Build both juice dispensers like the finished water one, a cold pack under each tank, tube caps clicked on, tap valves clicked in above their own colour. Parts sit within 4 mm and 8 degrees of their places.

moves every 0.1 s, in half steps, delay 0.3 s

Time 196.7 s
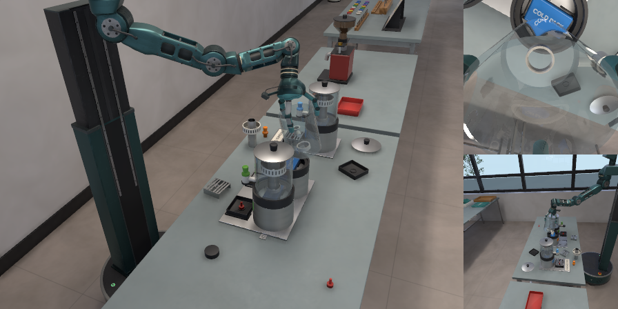C532 R551667573519598501526494596123t500429653i561535653m441534653e479617587

R489504505493436513500i463473496m539474495
R489504505493436513500t500531500i463473496m539474495
R488508506495440512500i463473496m539474495
R489514505496446511500i463473496m539474495
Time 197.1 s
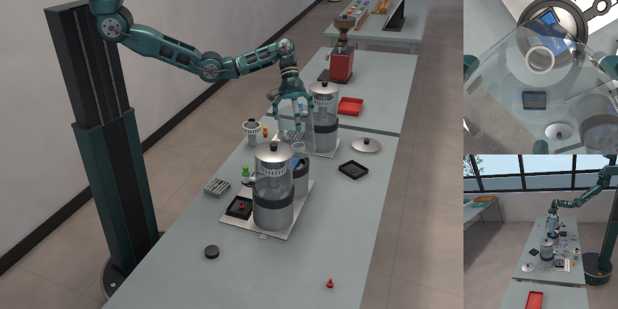C532 R550668574511599502486500599123t500429653i561535653m441534653e476623588

R493524504497462508500i463473496m539474495
R495534503500480504500i463473496m539474495
R496528502501492502500i463473496m539474495
Ri464473496m539474495
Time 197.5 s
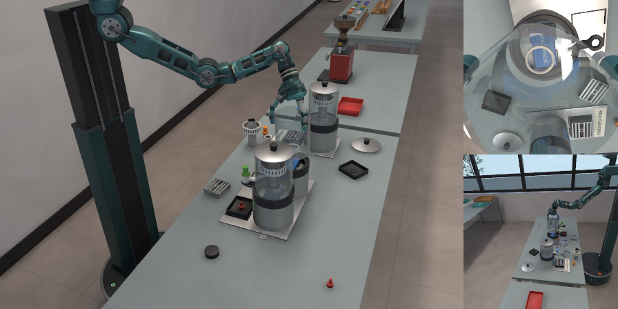C532 R548671575502600500447500585123t500429653i561535653m441534653e473628587

Ri464473496m539474495
Ri464473496m539474495
Ri464473496m538474495
R500500500i464473496m538474495
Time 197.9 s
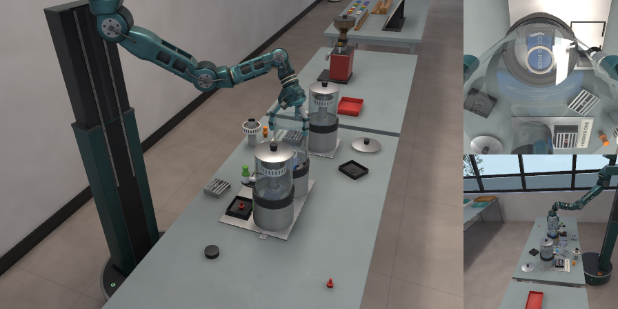C532 R547676576500600501442500582123t500429653i561535653m440534653e472629587

R500506500i464473496m538474495
R500508500i464473496m538474495
R500510500501500502500i464473496m538474495
R500508500i464473496m538474495
R500508500i464473496m538474495
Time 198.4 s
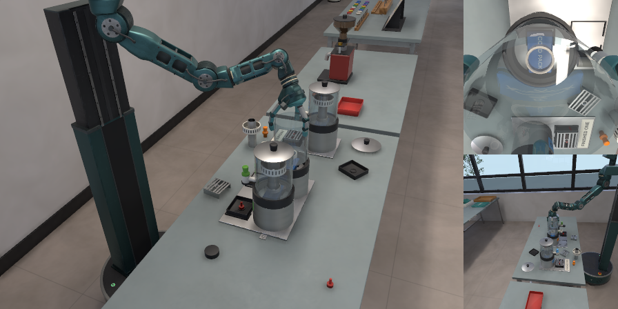C532 R547677576500600501443500582123t500429653i561535653m440534653e472630587

R500508500i464473496m538474495
R498510501i464473496m538474495
R500508500i464472496m538474495
R498510501i464472496m538474495
